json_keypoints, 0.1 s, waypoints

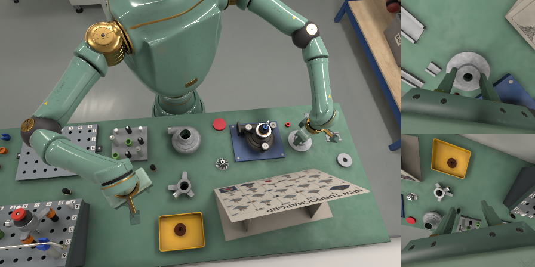R 460 -403 256, 0 0 -100, 0 -100 0, 58. L 585 258 30, -1 0 -100, 1 -100 0, 51. Base. Camera 683 -345 1014, -33 25 -91, 58 81 1
{"right": {"points": [460.2, -402.3, 376.1, 460.2, -363.7, 256.0, 460.1, -441.5, 256.2]}, "left": {"points": [585.6, 257.6, 149.5, 585.2, 221.9, 29.6, 584.4, 293.1, 29.5]}, "base": [0.0, 0.0, 0.000]}

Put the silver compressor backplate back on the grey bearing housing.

{"right": {"points": [459.9, -401.5, 376.8, 460.6, -362.9, 256.7, 460.2, -440.8, 256.9]}, "left": {"points": [584.8, 254.7, 237.9, 583.7, 224.7, 118.0, 583.8, 284.4, 117.9]}, "base": [0.1, 0.0, 0.000]}
